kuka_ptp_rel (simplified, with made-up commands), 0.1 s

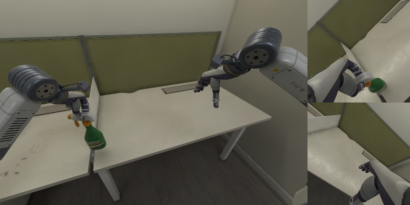R joints 90 80 -54 122 -96 92 -140, 451 -350 1086, 0 0 -100, 100 0 0, 96, tips 15 -12 123, 21 106 124, 4 106 125, -13 107 122, -28 104 102. L joints 68 31 -41 107 49 -103 40, 581 137 1013, 0 0 -100, -98 18 0, 18, tips 15 -28 124, 23 -62 125, 7 -62 125, -10 -43 56, -22 -42 51. Torso joints 608. Base. Head -18 35. Camera 135 -28 1337, 78 -25 -57, -31 -95 0

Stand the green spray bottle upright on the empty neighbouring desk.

R: PTP_REL {A1 0.05, A2 -0.11, A3 0.00, A4 0.02, A5 -0.04, A6 0.10, A7 0.09}
L: PTP_REL {A1 -0.05, A2 0.07, A3 0.05, A4 0.01, A5 0.04, A6 0.05, A7 -0.04}
L: GRIP(3.7)
SET_base({forward 0.0, left -14.2, turn_left 0.00})
